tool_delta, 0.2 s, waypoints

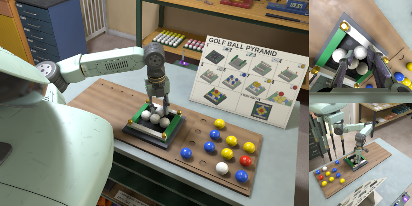R 45 634 723, 12 99 3, 97 -12 22, 38. Base. Camera 703, 3 64 77, 100 -4 0

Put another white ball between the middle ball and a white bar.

R499501500500500500515 B500500500
